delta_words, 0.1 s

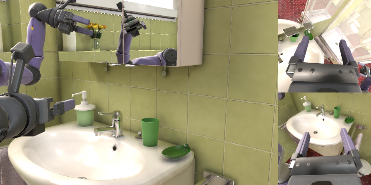R -171 108 502, 18 7 98, 98 -5 -18, 68. L -174 -69 917, 95 29 -10, 3 -40 -92, 68. Camera 380, 0 17 99, 100 0 0

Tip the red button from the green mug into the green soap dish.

R down 21 near 1 tipaway 0 L down 21
